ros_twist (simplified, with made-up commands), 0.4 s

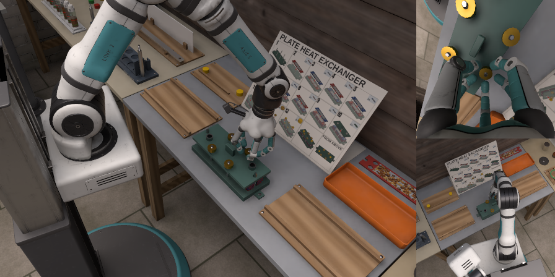R 494 -88 90, -12 5 -99, 97 -19 -13, 36, tips 0 -26 147, 25 -8 147, 15 21 146, -16 21 147, -25 -8 146. Base. Camera 50 -701 886, 31 63 -71, 90 -43 2

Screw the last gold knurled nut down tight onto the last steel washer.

twist: {linear: {x: 0.000, y: -0.001, z: -0.018}, angular: {x: 0.13, y: -0.04, z: 0.99}}
gripper: {position: 0.036}
thumb: {thumb_x: 0.000, thumb_y: 0.000, thumb_z: 0.000}
index: {index_x: 0.000, index_y: 0.000, index_z: 0.000}
middle: {middle_x: 0.000, middle_y: 0.000, middle_z: 0.000}
ring: {ring_x: 0.000, ring_y: 0.000, ring_z: 0.000}
little: {little_x: 0.000, little_y: 0.000, little_z: 0.000}
cmd_vel: {linear: {x: 0.000, y: 0.000}, angular: {z: 0.000}}
